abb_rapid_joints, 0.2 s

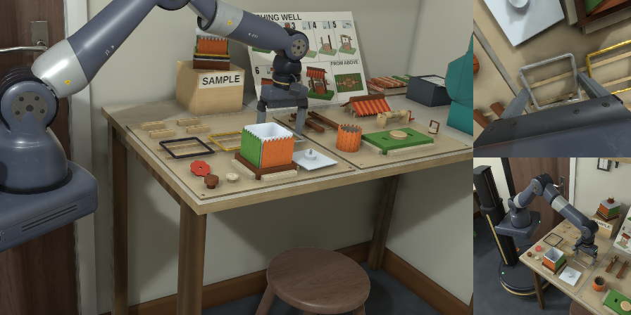R joints 27 56 51 0 73 -91, 591 -272 25, -1 1 -100, -90 44 1, 101. Torso joints 444. Base. Camera -542 -953 507, 75 53 -39, 60 -79 7
MoveAbsJ [27.2,56.3,51.5,0.1,72.7,-91.0], vmax, fine, tool0;
g_MoveTo 100.7;
Set_torso [444.0];
Set_base [0.0,0.0,0.0];

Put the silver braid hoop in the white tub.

MoveAbsJ [27.6,53.8,51.1,0.1,75.6,-91.5], vmax, fine, tool0;
g_MoveTo 90.9;
